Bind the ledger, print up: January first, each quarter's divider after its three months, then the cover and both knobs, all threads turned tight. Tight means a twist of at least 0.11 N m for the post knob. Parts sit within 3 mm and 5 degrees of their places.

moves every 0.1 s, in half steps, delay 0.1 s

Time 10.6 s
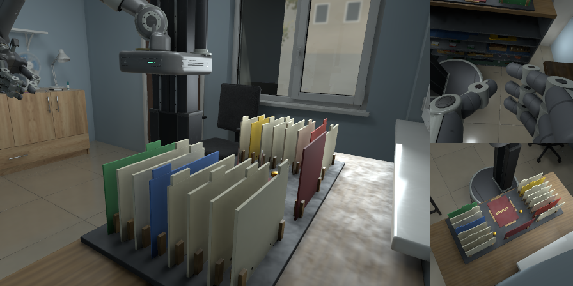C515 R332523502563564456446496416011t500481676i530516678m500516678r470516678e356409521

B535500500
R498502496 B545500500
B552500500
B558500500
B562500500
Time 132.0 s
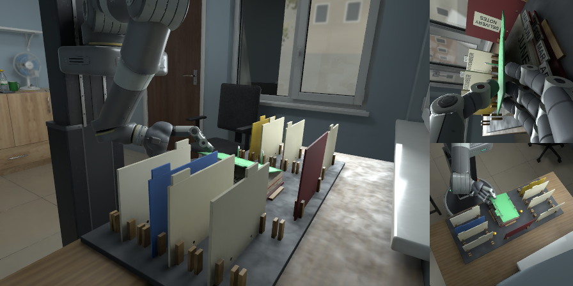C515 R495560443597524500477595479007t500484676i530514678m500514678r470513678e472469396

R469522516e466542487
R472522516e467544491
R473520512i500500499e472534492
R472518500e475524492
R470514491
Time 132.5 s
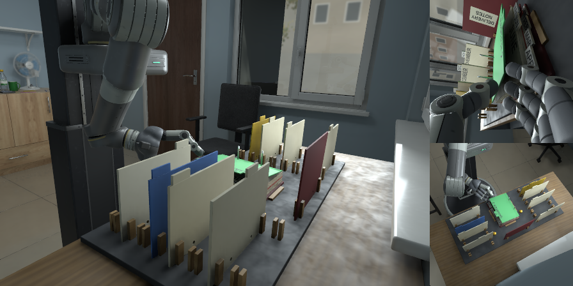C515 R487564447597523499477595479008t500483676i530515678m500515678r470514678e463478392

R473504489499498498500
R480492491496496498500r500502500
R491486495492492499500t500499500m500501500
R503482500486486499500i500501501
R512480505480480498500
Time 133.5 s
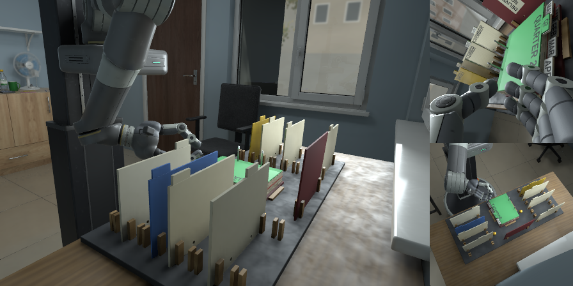C515 R488557448595523521491585448010t500482676i530516678m500515678r470516678e469464394

R553470521466464494500e580428569
R556470521465464492500e575422575
R558470522465464492500
R559472524465466495500
R559474524465466495500
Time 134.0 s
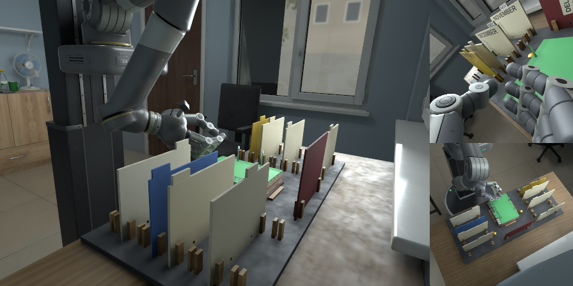C515 R504548455584529546521560423010t500482676i530516678m500515678r470516678e493438419

R560476526465466492500
R560478526465466492500
R562478524464466494500
R561480527465466495500e519440611
R557484528465466495500e511448608
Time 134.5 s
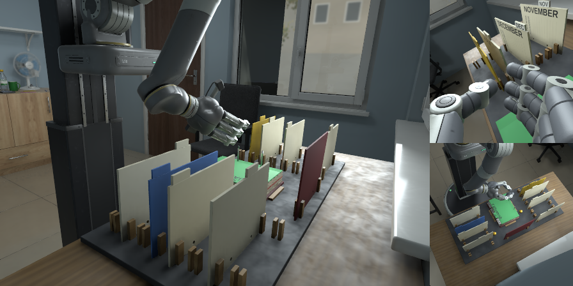C515 R519543461570541558548533419010t500482676i530516678m500515678r470516678e501422442

R556486527465466492500e504454598
R552488525466468494500
R545490523469472494500
R538494521473478496500
R528498518479482497500
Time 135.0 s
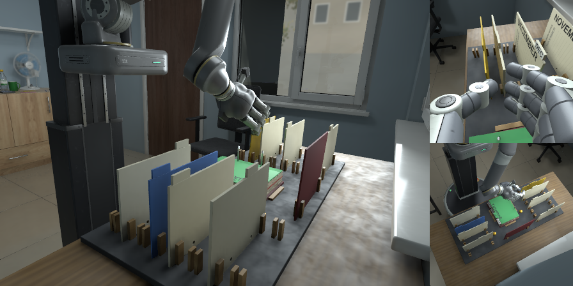C515 R533540469553557562573505432010t500482676i530516678m500515678r470516678e501411467

R524504516485486497500
R521512519492492499500
R519518520
R517520520497500500500
R511518517
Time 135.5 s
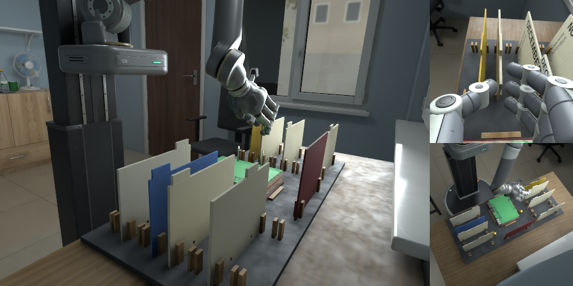C515 R541543475547564560581496441010t500482676i530516678m500515678r470516678e502411478

R506508511
hold
hold
R499500498
Rt500504500i500495500m500497501r500495500
R500502500t500505500i500494500m500496501r500494500
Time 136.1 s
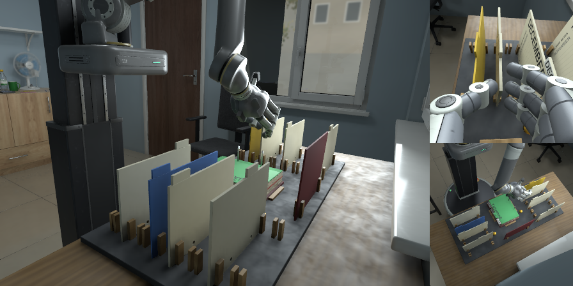C515 R542544476548564560581495441010t500482676i530516678m500515678r470516678e503411479

R500504500t500505500i500494500m500495500
R500502500500498500500t500505500i500494500m500494500r500494500
R498500501t500501499i500499499m500498499r500499499
R497500500t500504498i500498499m500497499r500498499
Rt500508496i500497498m500494497r500497498
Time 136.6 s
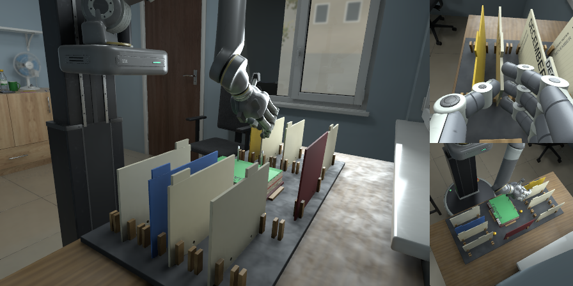C515 R542545476547564560581496442002t500486676i530508678m500512679r470509678e503412479

R495500494t500511495i500496498m500493497r500495498e503504500
R490498488r500496498e502506496
R488498482i500497499m500492497r500497499
R486498480m500491496
R488500482
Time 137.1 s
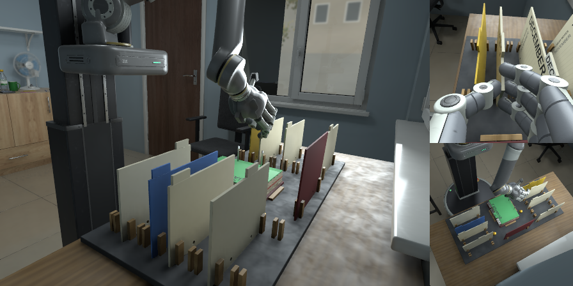C515 R540545474547564560581495442000t500489675i530504676m500512679r470506677e503412477

R491500486
R495500494m500491497
hold
hold
hold
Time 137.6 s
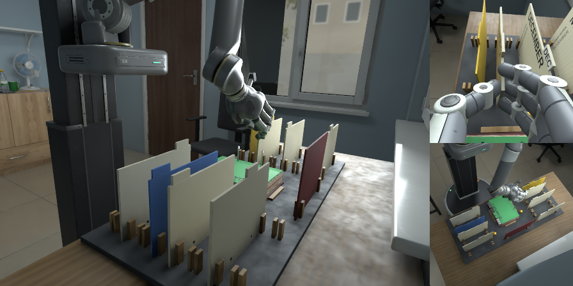C515 R538545471547564560581495442000t500489675i530503676m500512679r470506677e503412475

R502498499t500504498m500495498r500498499
Rt500501500m500499500r500499500
R502498499t500498500i500502500m500502500r500502500
R503498500t500497500i500503500m500503500r500503500
R505500503t500496500i500505500m500504500r500505500
R508504509t500496500
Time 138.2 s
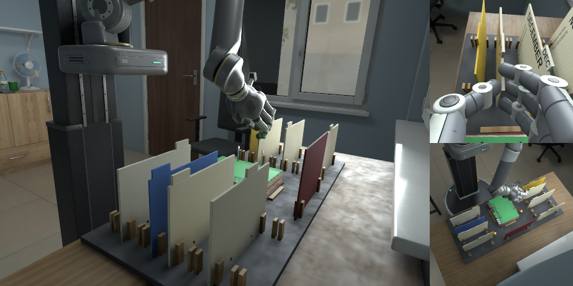C515 R538544471547564560581496441004t500487675i530505676m500515679r470507677e503412475

R507512512i500505501m500501500r500505501
R506518511i500505501
R506522511r500503500
R506520511502502499500i500504501m500499499r500503500
R502512506t500499500i500504501
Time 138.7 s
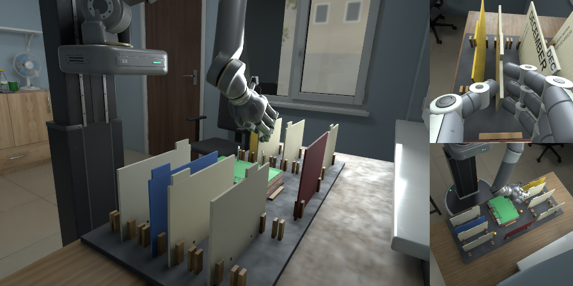C515 R540548474547564560581496442010t500483675i530511677m500517679r470513677e505415476

R501504502500500500500t500499501r500502501
Ri500502501
hold
Rt500504500i500497501m500496500r500496500
Rt500505500i500496500m500495500r500495500
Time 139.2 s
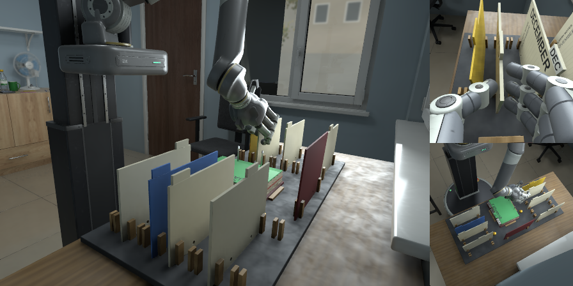C515 R541550475547564561581496441009t500483676i530515678m500515678r470515678e505417476

R500500500t500505500i500495500r500495500
R501500502t500505500i500495500m500495500r500495500
R501502502t500500499i500498500m500495500r500498500
Rt500506498i500497499m500498499r500497499
R500502500t500516492i500492496m500493496r500492496
R499500498t500526486i500488494m500488494r500487494
R497498497t500528484i500486493m500486493r500486493
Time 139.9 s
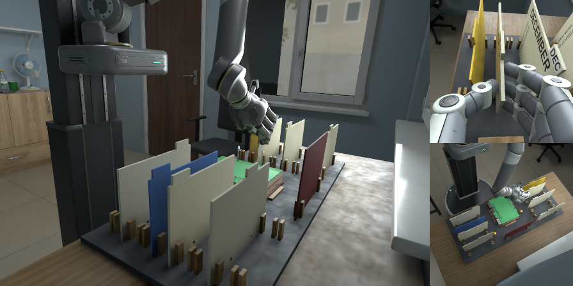C515 R541550475548564561581496441001t500487676i530511678m500511678r470510678e506417476

R499488498t500527486
R500474500t500526486
R500456500m500487494
R499444498e473454515
R497446497503502500500
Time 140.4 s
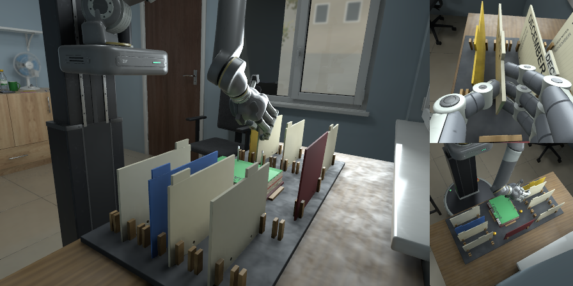C515 R541544475547564560581496441000t500488675i530510678m500510677r470510677e503412477

R496454495507504502500
R494462489514510501500
R490468482520514502500
R482470476527520504500
R479468471534524506500
